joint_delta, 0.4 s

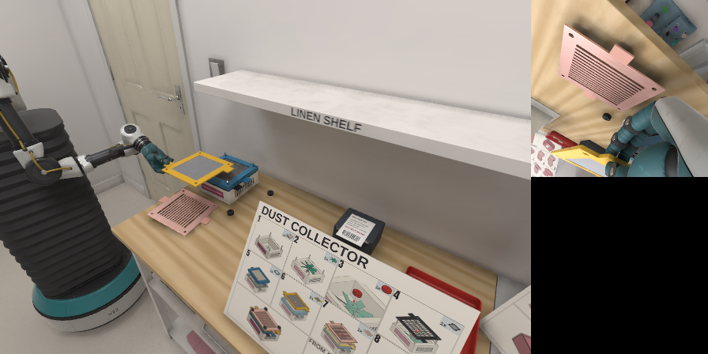R joints -1 16 96 -48 -79 -95, 375 -513 152, 21 -95 22, 11 -20 -97, 0, tips 15 39 123, 22 54 124, 6 56 123, -10 43 56, -22 41 51. Torso joints 376. Base. Camera 81 -1375 647, 56 62 -55, 74 -67 -1

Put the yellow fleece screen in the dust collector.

R654444325454532498499t504520491i499494498m500494498r500500500l500500500 B500500500
